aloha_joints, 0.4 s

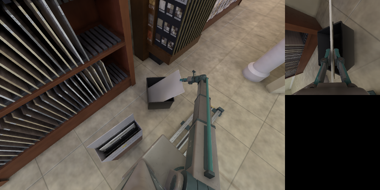R joints -20 66 248 239 53 -70 -41, 827 460 407, -17 73 -66, 57 -48 -67, 10. Torso joints 449. Base. Camera 0 218 1421, 33 35 -88, 73 -68 0
[-0.346, 1.156, 0.248, 0.239, 0.917, -1.214, -0.714, 0.10, 0.449, 0.000, 0.000, 0.000]

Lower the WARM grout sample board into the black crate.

[-0.283, 1.101, 0.279, 0.270, 1.015, -1.311, -0.757, 0.00, 0.449, 0.000, 0.000, 0.000]
